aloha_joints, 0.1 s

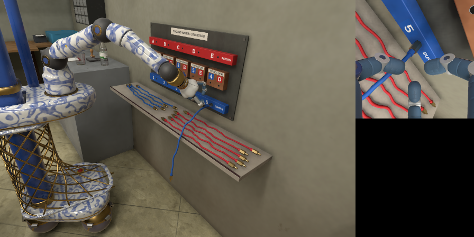R joints 50 58 -5 63 -111 -49 140, 623 -464 934, 79 6 -62, 36 -85 39, 28, tips 0 -22 133, 19 11 133, -19 11 133. Torso joints 514. Base. Camera 2 -1203 1314, 49 74 -46, 85 -53 4
[0.876, 1.010, -0.081, 1.097, -1.937, -0.847, 2.452, 0.20, 0.000, -0.022, 0.133, 0.019, 0.011, 0.133, -0.019, 0.011, 0.133, 0.514, 0.000, 0.000, 0.000]

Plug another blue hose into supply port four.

[0.875, 1.011, -0.082, 1.094, -1.938, -0.848, 2.454, 0.20, 0.000, -0.023, 0.133, 0.019, 0.011, 0.133, -0.019, 0.011, 0.133, 0.514, 0.000, 0.000, 0.000]
